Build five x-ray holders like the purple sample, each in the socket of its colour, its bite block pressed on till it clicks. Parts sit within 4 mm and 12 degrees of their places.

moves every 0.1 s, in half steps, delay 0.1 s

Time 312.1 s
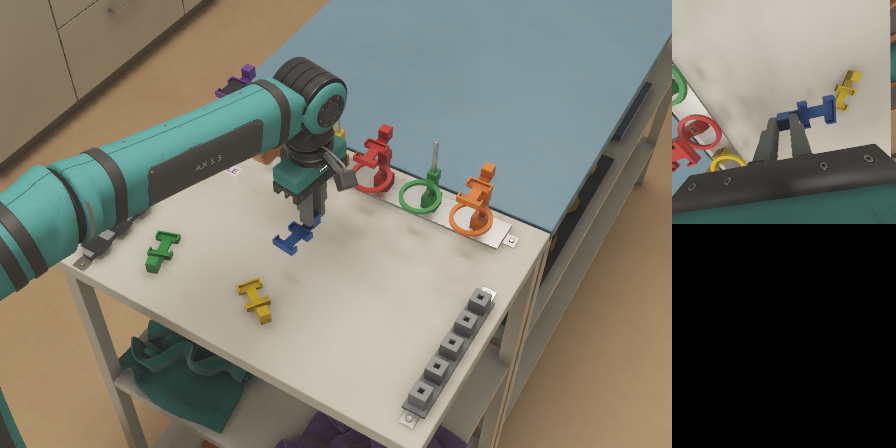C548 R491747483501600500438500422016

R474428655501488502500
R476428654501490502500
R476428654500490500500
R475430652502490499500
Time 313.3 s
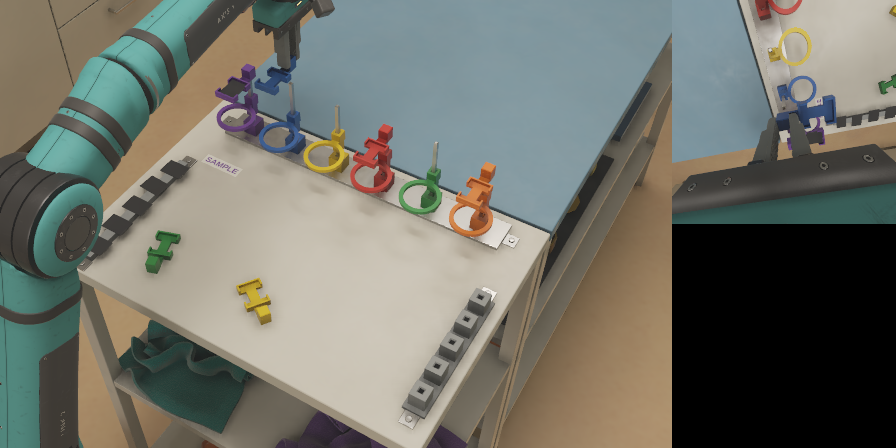C548 R482725538500600500448500415016

hold
hold
R502498495
hold
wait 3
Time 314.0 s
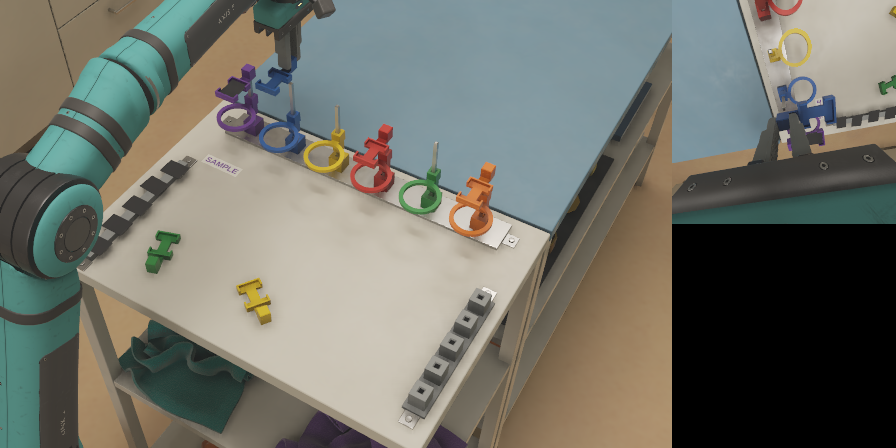C548 R482725538500600500448500415016

R500514496
R500530496
R500544496
R501542497
R501540497
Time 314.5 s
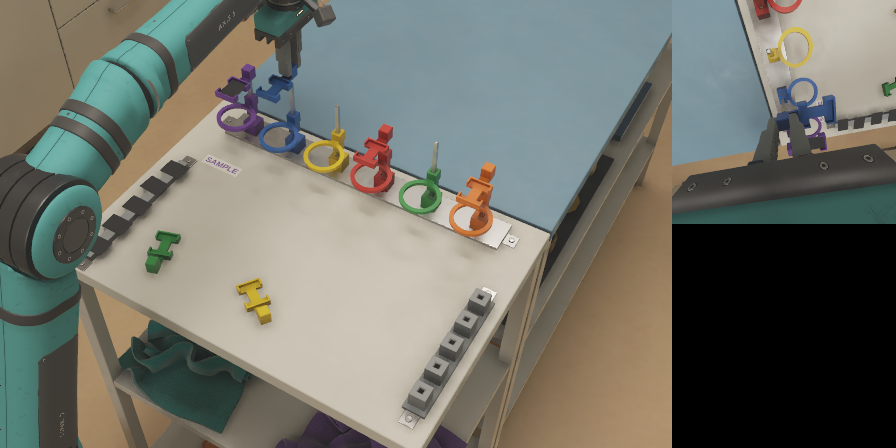C548 R483730538500600500448500415016

R499534498
R499532498
R499528498
R499534498
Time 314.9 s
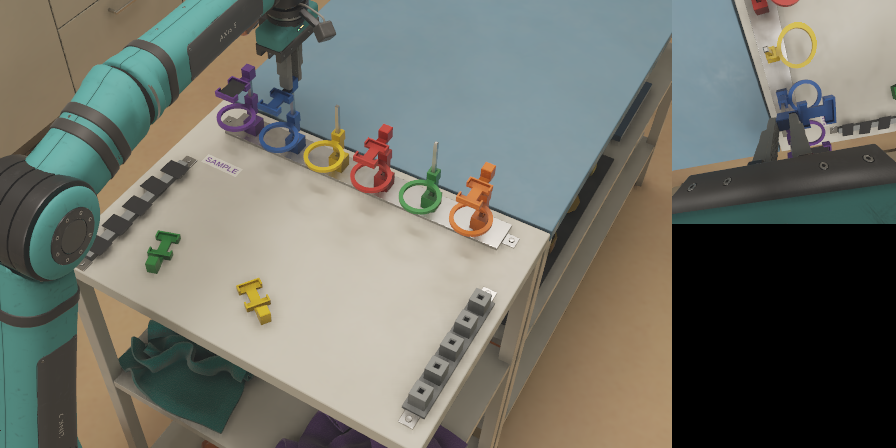C548 R483735538500600501448501415016

R502540499
hold
hold
hold
